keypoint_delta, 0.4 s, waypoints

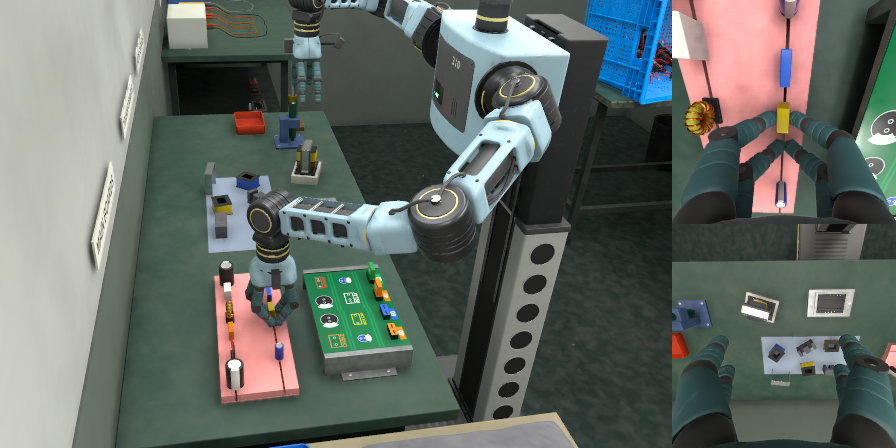R -51 549 1521, 0 100 0, 19 0 -98, 112, tips 19 -66 131, 19 66 131, -19 66 131, -19 -66 131. L -86 790 957, 0 100 0, 98 0 22, 10, tips 18 12 132, 19 -14 132, -19 -6 132, -19 8 132. Base. Camera 826, 2 52 85, 100 -4 0

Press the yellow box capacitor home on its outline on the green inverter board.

R500500500 L501491500489501498509501502t500478488i500532482m500528480r500471481 B500500500
